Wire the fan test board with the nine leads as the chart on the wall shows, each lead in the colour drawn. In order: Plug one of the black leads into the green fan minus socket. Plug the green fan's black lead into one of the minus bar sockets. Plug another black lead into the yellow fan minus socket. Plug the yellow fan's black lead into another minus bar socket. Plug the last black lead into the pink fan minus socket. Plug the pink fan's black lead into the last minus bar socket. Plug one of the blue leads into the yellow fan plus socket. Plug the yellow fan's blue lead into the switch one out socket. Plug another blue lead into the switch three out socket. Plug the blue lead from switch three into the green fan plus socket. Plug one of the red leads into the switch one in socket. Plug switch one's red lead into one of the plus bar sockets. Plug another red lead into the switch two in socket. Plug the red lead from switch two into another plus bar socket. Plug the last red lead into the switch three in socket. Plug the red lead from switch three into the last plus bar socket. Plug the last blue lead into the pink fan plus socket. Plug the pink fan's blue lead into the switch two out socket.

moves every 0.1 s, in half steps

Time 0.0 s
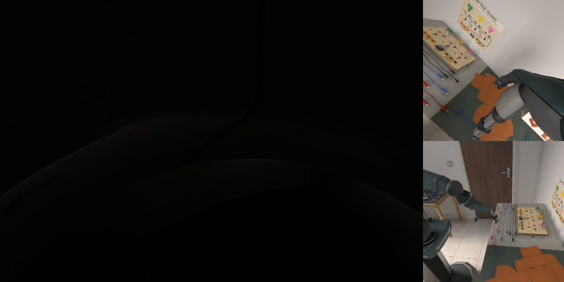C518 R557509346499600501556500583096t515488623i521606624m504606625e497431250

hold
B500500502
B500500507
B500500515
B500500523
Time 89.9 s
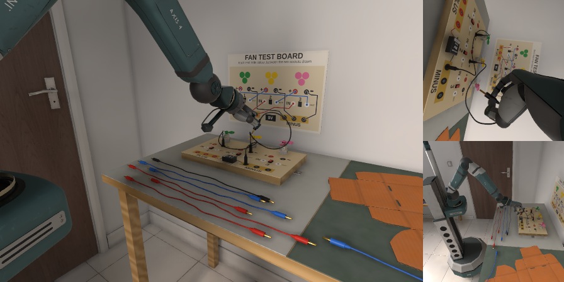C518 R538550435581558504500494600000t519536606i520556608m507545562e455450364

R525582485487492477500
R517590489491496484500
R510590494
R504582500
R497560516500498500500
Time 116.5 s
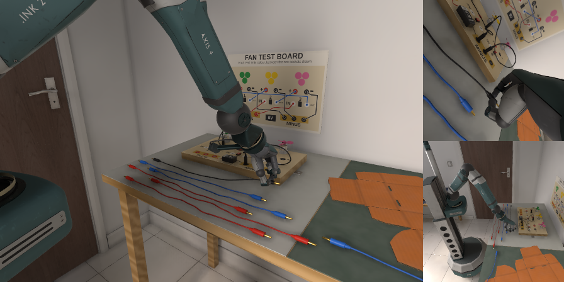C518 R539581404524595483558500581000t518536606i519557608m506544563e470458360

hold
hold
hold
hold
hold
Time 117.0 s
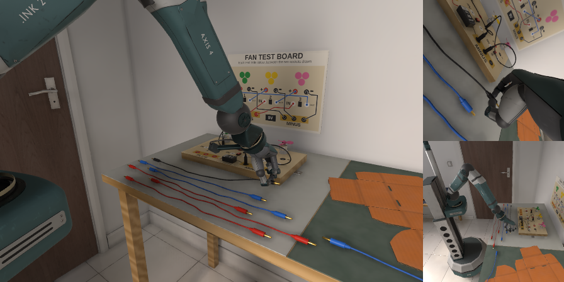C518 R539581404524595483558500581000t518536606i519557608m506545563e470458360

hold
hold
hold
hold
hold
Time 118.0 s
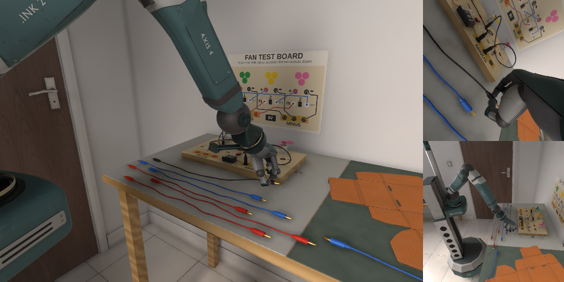C518 R539581404524595483558500581000t518536606i519557608m506545563e470458360

hold
hold
hold
hold
hold
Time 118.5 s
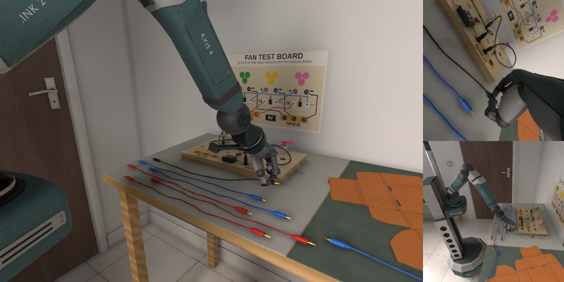C518 R539581404524595483558500581000t518536606i519557608m506545563e470458360

hold
hold
hold
hold
hold
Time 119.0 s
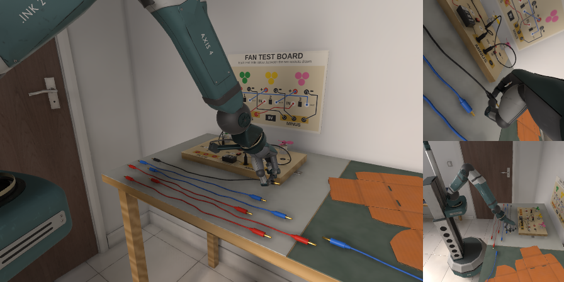C518 R539581404524595483558500581000t518536606i519557608m506545563e470458360

R500488500504504500500
R500472498508510502500
R500452498514518503500
R500438498520522505500
R502430500522526505500
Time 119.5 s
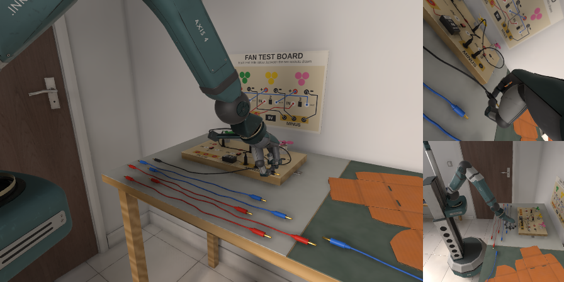C518 R539572404521597490567493574000t518536606i519557608m506545563e465453357

R502430502524526507500t501505498i501493496
R504436510526526507500
R505448518528526507500
R509464528528524507500
R510474538530522507500
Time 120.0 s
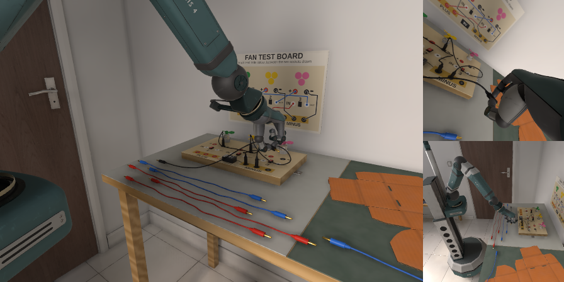C518 R540557408515599509583483553000t518536606i519556608m506545563e459447353

R512486547530522507500
R516494553530520509500
R516498557530520509500t501507497i502491495
R515500559532520509500t501509496i502490494
R515500559532518509500t501510495i502489493
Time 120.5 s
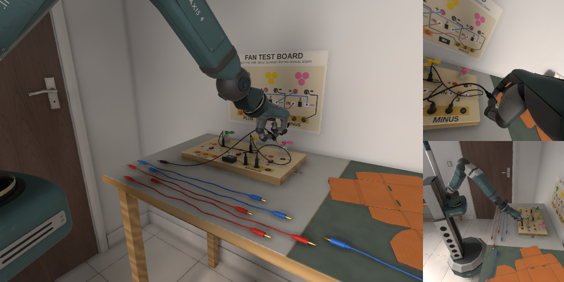C518 R544555423510594533593479531000t519536606i519556608m506545563e462450357

R516502557532518509500t501512494i502488492
R516502557532518511500t501513493i503487491
R516502557532518511500
R516502557532516511500
R515500559532516511500
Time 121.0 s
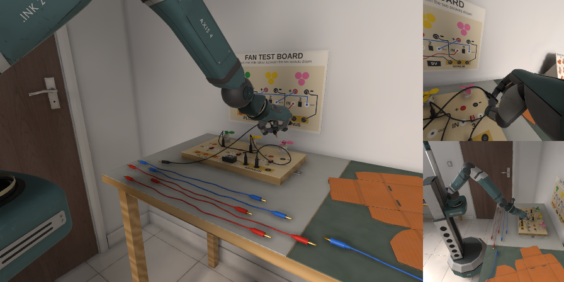C518 R548555439508582556598483510000t518537606i519556607m506545563e466457364

R516500557531516513500
R516502557531516513500
R516508557531514513500
R514518555531514513500
R512546545526510511500
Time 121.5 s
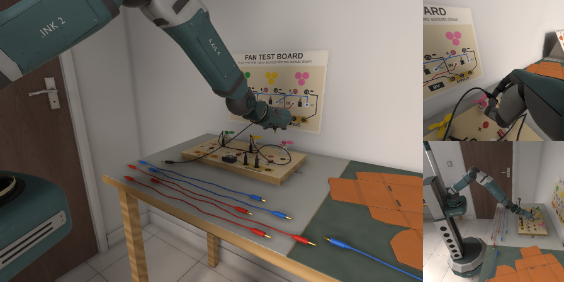C518 R552556455508564576600495494000t518537606i519556607m506545563e470467372

R509572532520508509500
R505586516t501510495i503488492m500501500
R504582504504502500500t501509496i502489493
R516558497t501505498i502493495
R530534493500504500500t500504499i500494496
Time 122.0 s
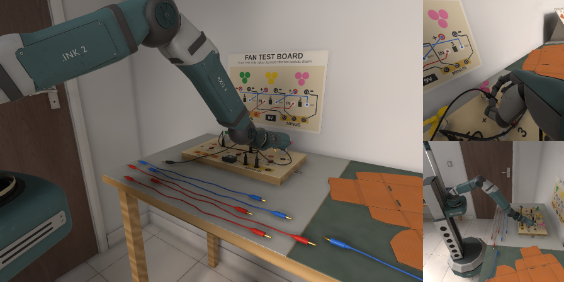C518 R554575459509557581599500490000t518536606i523556608m506545563e476483378

R534514494500504500500i498493495
R530506493500504500500
R520500497t501505498i501494496
R510500496
hold
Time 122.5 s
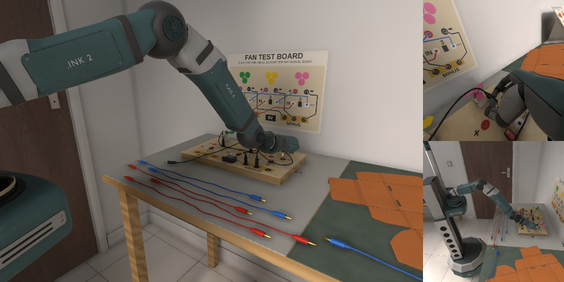C518 R561577458511557581599500487000t518536606i519556608m506545563e479487378

hold
R500500500
hold
hold
hold
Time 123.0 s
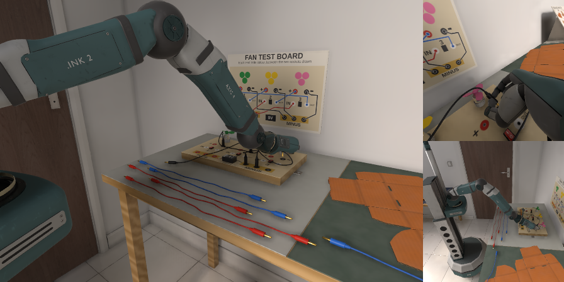C518 R561577458511557581599500487000t518536606i519556608m506545563e479487377

hold
hold
hold
hold
hold
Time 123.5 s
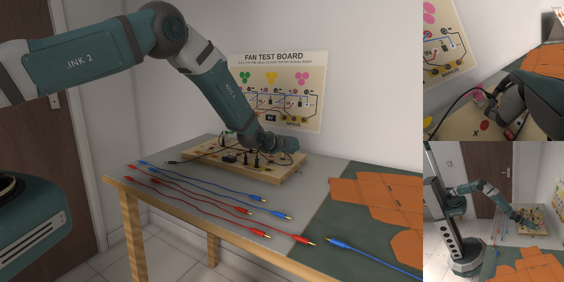C518 R561577458511557581599500487000t518536606i519556608m506545563e479487377

hold
hold
hold
hold
hold
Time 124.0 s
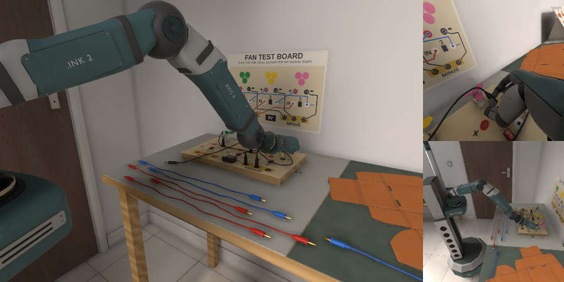C518 R561577458511557581599500487000t518536606i519556608m506545563e479487377

hold
R502506506
R506510510
R506512508
R502508504
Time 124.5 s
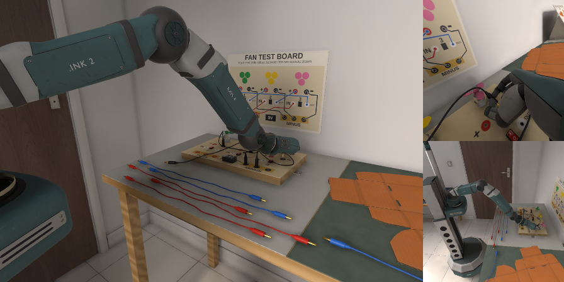C518 R561578460510557581599500487000t518536606i519556608m506545563e479489378

R500506500
R500506500
R500508500
R500506500
hold
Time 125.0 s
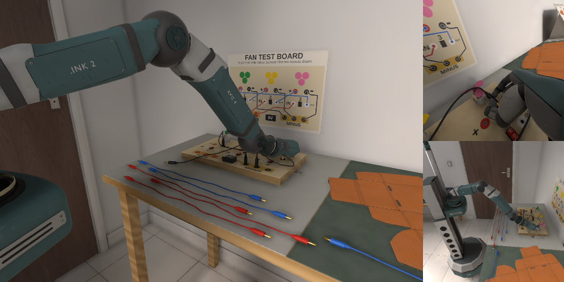C518 R561580460510557581599500487000t519536606i519556607m506545563e479491379

R500502500
hold
hold
R498500496500500498500
R496500494
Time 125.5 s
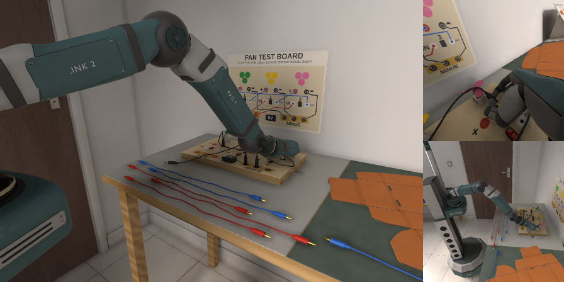C518 R561581459511557581599500487000t519536606i519556607m506545563e479491378

R498500492500500498500
R498500490500500498500t500506498i502492495
R498500490500500498500t500508497i502490494
R498502490500500498500t500509496i502489493
R498502492500500498500t500511494i502488492
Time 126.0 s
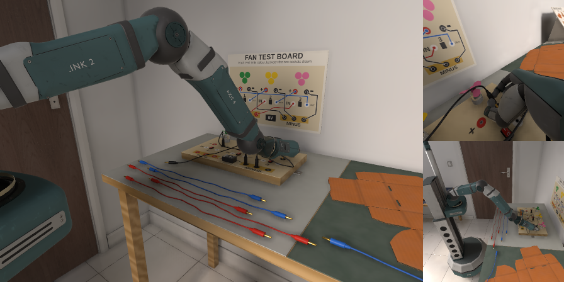C518 R561580457512557581599497487000t519535607i519556607m506545563e479490378

R496504492498500498500t500513493i502487491
R496504490i501487491
R498504490498500498500
R498506494492496496500
R500508500484492493500
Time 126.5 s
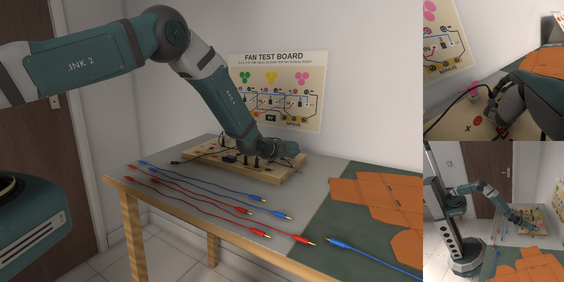C518 R561580456513558581599495488001t519535607i520556607m506545563e480489377

R500510502482492493500
R500510502486492493500
hold
R500510500496498500500
hold
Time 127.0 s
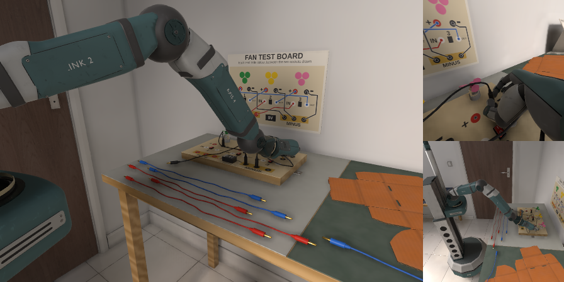C518 R561581456511565575599489495001t520535607i520556607m506545563e480489377

hold
hold
hold
R500500500t499511494i501490494
R500498500t499504498i500496498
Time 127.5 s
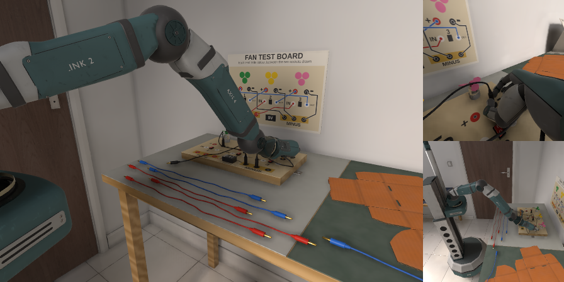C518 R561582456511566575599489495001t520535607i520556607m506545563e480489377

R500494502494498498500t500499500i500501500
R500492502488494497500t500496500i500503500
R498488502478490497500t500495501i500505500
R498484502472486497500t501496501
R500484502470484497500t500499500i500504500m500499502
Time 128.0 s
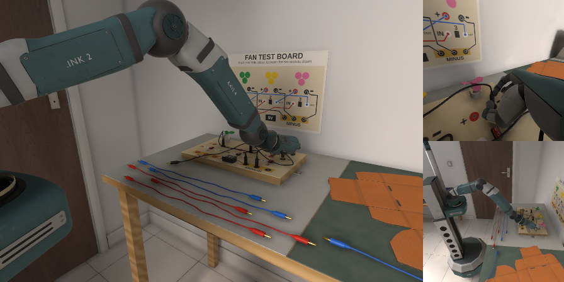C518 R560580456508575565599487503007t520530608i520560607m506545563e479486377

R500488502470482497500t499500499i499503500m500498506
R500488502470482497500t498501498m500498507
R500486500470482499500i498501501m500499507
R500486500470480499500m500500506
R500488502472480499500t499500500i499500500
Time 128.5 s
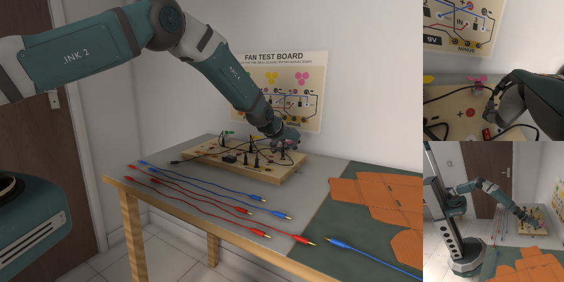C518 R560577455501589546597488521007t519531606i518563608m506543571e478484376

R500494504472478499500
R502498502472478499500m500500501
R502500500472478501500
R502498500476478501500
R500498502482482499500
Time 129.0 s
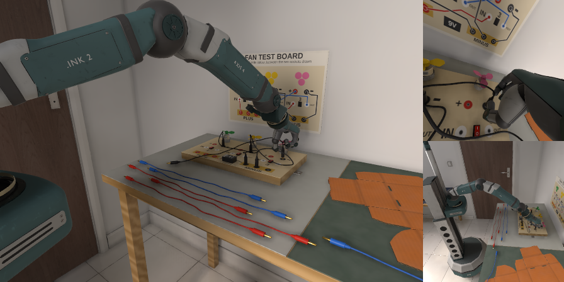C518 R560576455494598520590496544007t518531606i518563608m506543574e478487378

R500500502486488499500
R500500502492492502500
hold
R500500500
R500500498500500500500
hold
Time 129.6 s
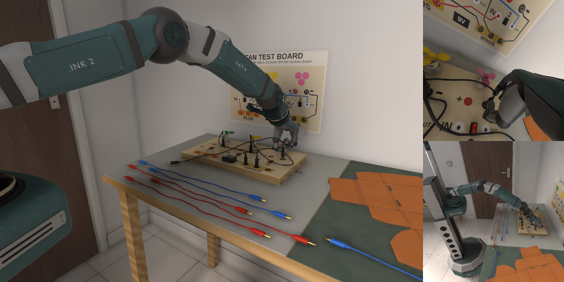C518 R560576455493599512587500550007t518531606i518563608m506543574e479489378

R500500500
hold
hold
Rt500505500i501495500
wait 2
Ri500495500
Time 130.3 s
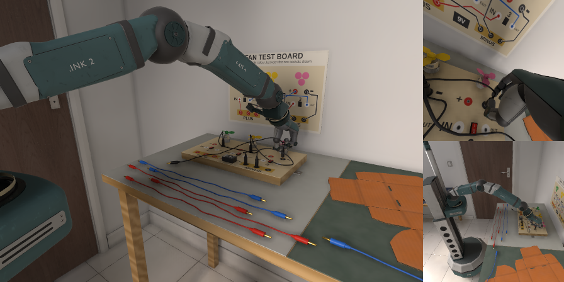C518 R560576455493599512587500549001t518535606i519559608m506543574e479489378

Ri500495500
Rt499501500i500495500
Rt500502500i501495500
Rt500499500i500499500
Rt501508495i502491494m500500499
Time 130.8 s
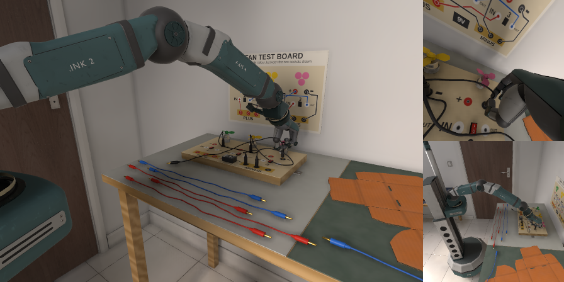C518 R560576455493599512587500549000t518536607i519554609m507543574e479489378

Rt502518489i504483488m500500497
Rt503524483i505478482
R498500504m500500497
Rm500500497
Rt504524483m500500497
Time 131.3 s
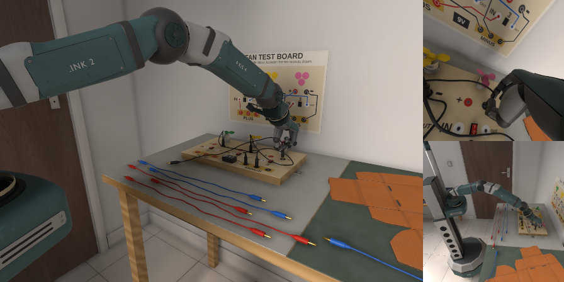C518 R560576455493599512587500550000t517537607i519554609m507543570e479490379

R498504502i506477481m500500497
R500506500m500500497
R500508498
R500512498m500500497
R500514498
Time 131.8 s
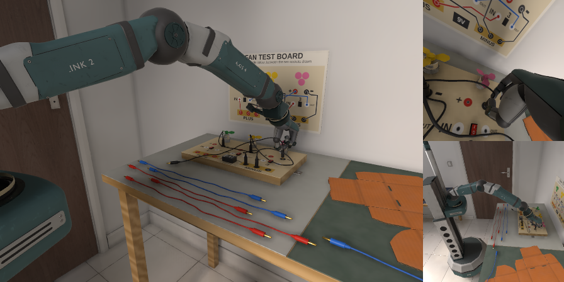C518 R560576455493599513587499549000t518537607i519554609m507543565e479490379

R498516500
R500520498m500501498
R500522498
R500524498
R498526498
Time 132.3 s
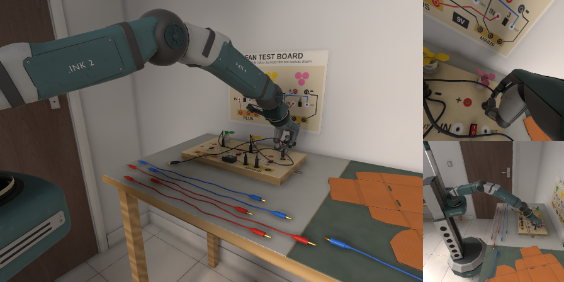C518 R561577455494599513587499549000t518537606i519554608m507544563e479490379

R498528498
R498530498
R498532498
hold
hold
hold
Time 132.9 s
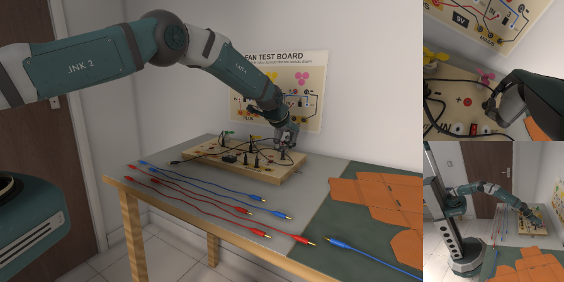C518 R561577455494599513587499549000t518537606i519554608m507544563e479491379

R498532500
hold
R496534500
R496536500
hold
R496538500
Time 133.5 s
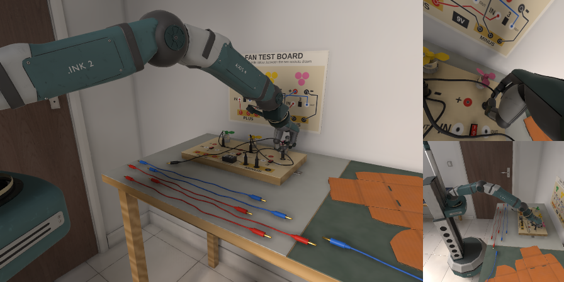C518 R561577455494599514587498549000t518536605i519554608m507544563e479491379

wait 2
R498538498
R498540498
R498542496
hold
R496544496
